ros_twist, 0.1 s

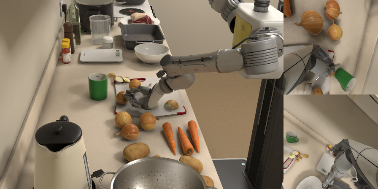R 582 -174 361, 0 0 -100, 100 0 0, 104, tips 9 -10 133, 25 112 135, 7 113 135, -11 113 131. L 638 274 71, 79 -61 -9, -19 -37 91, 0, tips 17 -43 133, 23 -56 135, 8 -55 135, -12 -54 130. Camera 700 1596 754, -8 -89 -46, -100 7 3

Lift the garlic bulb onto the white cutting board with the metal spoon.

right_twist: {linear: {x: 0.000, y: 0.000, z: 0.000}, angular: {x: 0.00, y: 0.00, z: 0.00}}
right_gripper: {position: 0.104}
right_thumb: {thumb_x: 0.000, thumb_y: 0.000, thumb_z: 0.000}
right_index: {index_x: 0.000, index_y: 0.000, index_z: 0.000}
right_middle: {middle_x: 0.000, middle_y: 0.000, middle_z: 0.000}
right_ring: {ring_x: 0.000, ring_y: 0.000, ring_z: 0.000}
left_twist: {linear: {x: -0.011, y: -0.017, z: 0.051}, angular: {x: 0.32, y: -0.27, z: -0.01}}
left_gripper: {position: 0.001}
left_thumb: {thumb_x: 0.000, thumb_y: 0.000, thumb_z: 0.000}
left_index: {index_x: 0.000, index_y: 0.000, index_z: 0.000}
left_middle: {middle_x: -0.005, middle_y: -0.010, middle_z: 0.010}
left_ring: {ring_x: 0.000, ring_y: 0.000, ring_z: 0.000}
